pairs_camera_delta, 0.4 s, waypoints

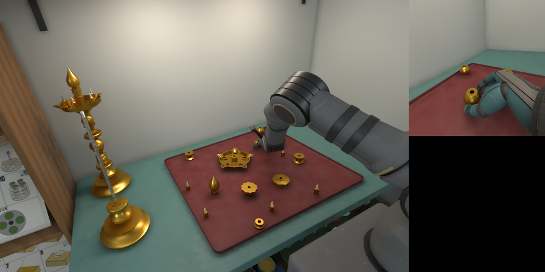R 233 33 953, -39 32 86, 79 -35 50, 20, tips 13 16 104, 13 60 105, 6 37 60. Base. Camera 1378, -10 -88 -47

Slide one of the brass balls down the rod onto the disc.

position x=-26 y=-38 z=-35 rotation rx=-0.3 ry=-2.6 rz=-1.4 grip=-15 thumb thumb_x=+1 thumb_y=+11 thumb_z=-2 index index_x=+2 index_y=-11 index_z=-2 middle middle_x=+0 middle_y=+0 middle_z=-4 | base forward=+0 left=+0 turn_left=+0.0
